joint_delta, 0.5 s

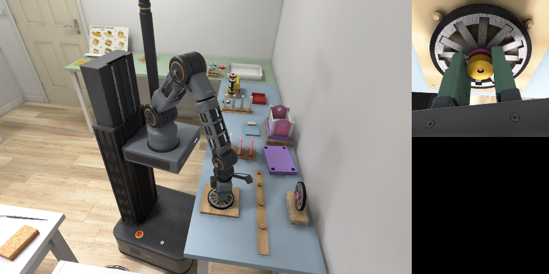R joints 26 30 121 0 28 127, 400 -168 42, 0 0 -100, 44 -90 0, 27. Torso joints 474. Base. Camera 522 -782 785, -24 77 -59, 95 32 2

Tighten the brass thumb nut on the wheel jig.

R500500500501500702487 B500500500
